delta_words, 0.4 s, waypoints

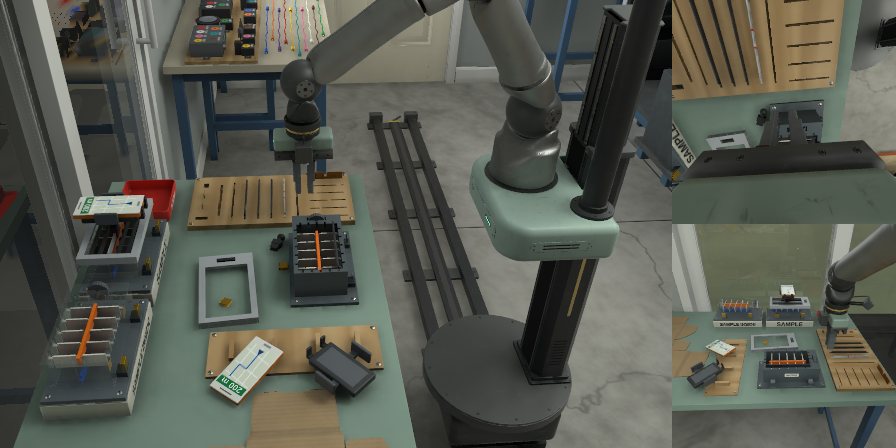R -57 715 1124, 0 100 0, 100 0 8, 13. Base. Camera 1674, 1 58 81, 100 -1 0

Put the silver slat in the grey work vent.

R left 44 down 26 away 94 tipaway 0
